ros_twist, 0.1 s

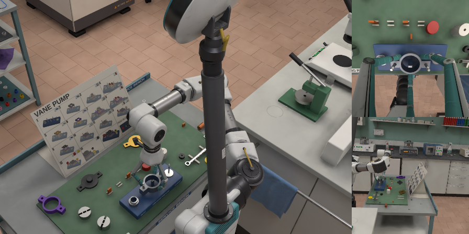R 368 -49 81, 0 0 -100, -48 -88 0, 60, tips 0 -36 199, 31 18 199, -33 19 199. Camera -281 596 1375, 45 -53 -72, -73 -68 5

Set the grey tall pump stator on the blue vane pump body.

twist: {linear: {x: 0.004, y: -0.001, z: -0.036}, angular: {x: 0.00, y: 0.00, z: 0.00}}
gripper: {position: 0.046}
thumb: {thumb_x: 0.000, thumb_y: 0.000, thumb_z: 0.000}
index: {index_x: 0.000, index_y: 0.000, index_z: 0.000}
middle: {middle_x: 0.000, middle_y: 0.000, middle_z: 0.000}
